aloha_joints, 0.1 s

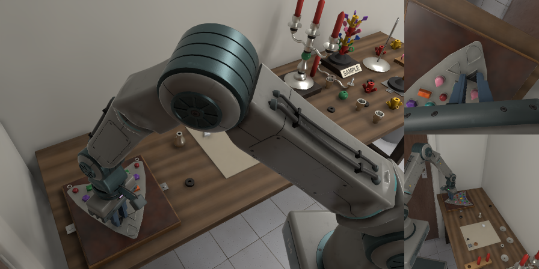R joints 11 48 -13 100 18 34 -2, 558 -177 44, 1 1 -100, 53 85 1, 17. Torso joints 518. Base. Camera 381 229 746, -4 -70 -71, -100 3 2
[0.183, 0.835, -0.221, 1.741, 0.317, 0.596, -0.042, 0.16, 0.518, 0.000, 0.000, 0.000]

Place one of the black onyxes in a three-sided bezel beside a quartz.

[0.177, 0.840, -0.228, 1.739, 0.312, 0.598, -0.036, 0.25, 0.517, 0.000, 0.000, 0.000]
